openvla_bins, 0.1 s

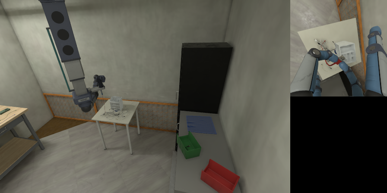R -653 -104 2206, 5 64 77, 95 -27 16, 10, tips 0 -13 131, 101 0 140, 0 13 131, -101 0 140. Base. Camera 2142, -6 -86 -50

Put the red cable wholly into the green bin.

128 127 128 128 128 128 0 128 128 128 128 128 128 128 128 128 128 128 128 128 128 128
